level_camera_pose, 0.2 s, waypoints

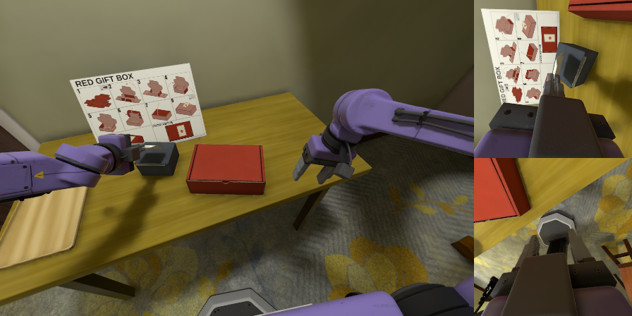R 194 407 296, -18 98 0, 98 18 -4, 60. L -292 391 390, 2 58 82, 0 82 -58, 0. Base. Camera 569, 0 75 66, 100 0 0
R548602324482598500598518496060 L427598348502558582500582442000 B500500500

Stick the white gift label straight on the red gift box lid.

L439593347502558582500582442000
